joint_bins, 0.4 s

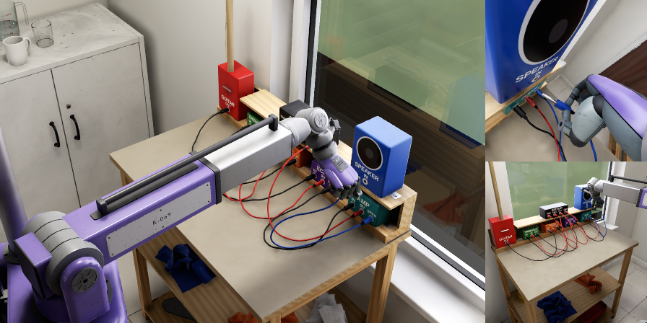R joints -24 91 205 -33 -84 86, 753 207 986, 2 9 -100, 51 -85 -7, 0, tips 16 38 104, 19 59 105, 7 33 70, -8 29 64, -17 31 57. Torso joints 683. Base. Camera 146 -916 2053, 23 76 -61, 96 -29 0

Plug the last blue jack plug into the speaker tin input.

125 128 132 123 113 152 0 128 128 128 128 128 128 128 128 128 128 128 128 128 128 128 128 128 128 128
